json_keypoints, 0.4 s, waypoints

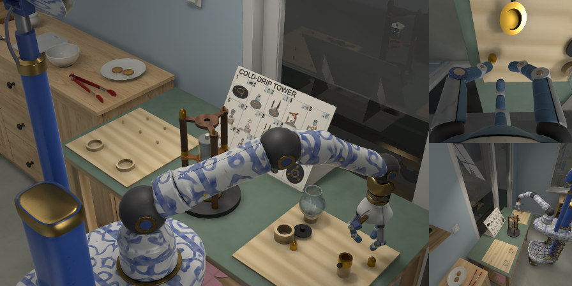R 587 -303 94, 0 2 -100, 50 87 2, 34, tips 0 -25 147, 22 13 147, -22 13 147. Base. Camera -554 -838 1256, 58 58 -57, 70 -72 -1
{"arm": {"points": [587.2, -305.5, 213.8, 573.5, -326.2, 93.3, 600.3, -279.2, 94.4], "thumb": [0.0, -24.9, 146.7], "index": [21.6, 12.5, 146.7], "middle": [-21.8, 12.6, 146.6]}, "base": [0.0, 0.0, 0.000]}

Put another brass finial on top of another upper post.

{"arm": {"points": [588.3, -324.2, 158.5, 575.7, -345.6, 38.1, 602.5, -298.9, 39.0], "thumb": [0.0, -23.5, 146.7], "index": [20.2, 11.6, 146.8], "middle": [-20.4, 12.1, 146.6]}}
